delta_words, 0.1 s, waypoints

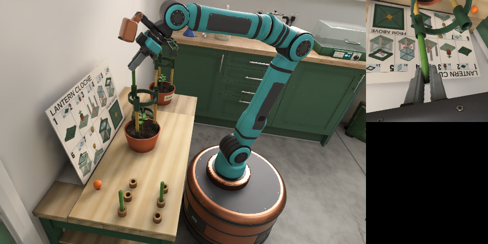R -147 334 778, -60 78 -20, 31 -1 -95, 10. Camera 675, 6 58 81, 100 -10 0

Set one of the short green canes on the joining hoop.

R right 1 down 8 tipaway 0 close 10
